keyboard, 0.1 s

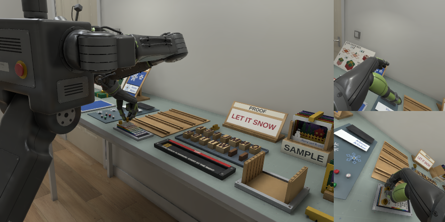R -160 361 1058, 1 100 2, 85 -2 53, 6, tips 14 37 124, 24 58 125, 6 58 125, -10 43 56, -22 42 51. L -262 55 1263, 86 51 8, -6 26 -96, 96, tips 15 12 123, 21 -106 124, 4 -106 125, -13 -107 122, -28 -104 102. Base. Camera 1229, 1 30 96, 100 -4 0

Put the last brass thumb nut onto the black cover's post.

R> f1 x6
